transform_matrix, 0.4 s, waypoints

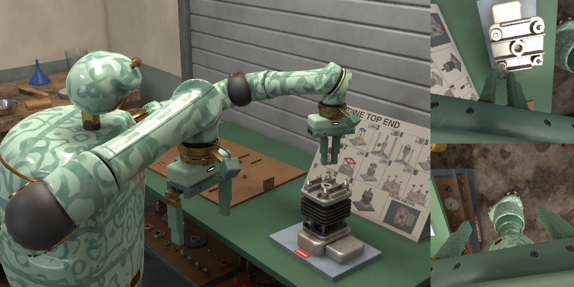R 400 -231 345, 0 0 -100, -44 -90 0, 110. L 582 314 240, 0 0 -100, -89 -46 1, 17. Base. Camera 647 -1035 833, -24 89 -38, 97 25 -3
right matrix: 0.898 -0.440 0.000 0.400 -0.440 -0.898 -0.002 -0.231 0.000 0.002 -1.000 0.345; gripper: 0.110
left matrix: 0.457 -0.890 -0.004 0.582 -0.890 -0.457 -0.004 0.314 0.002 0.005 -1.000 0.240; gripper: 0.017
base: 0.000 0.000 0.000

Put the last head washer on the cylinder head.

right matrix: 0.898 -0.440 -0.001 0.400 -0.440 -0.898 -0.001 -0.231 0.000 0.001 -1.000 0.346
left matrix: 0.451 -0.892 -0.004 0.584 -0.892 -0.451 -0.004 0.314 0.002 0.006 -1.000 0.238; gripper: 0.012
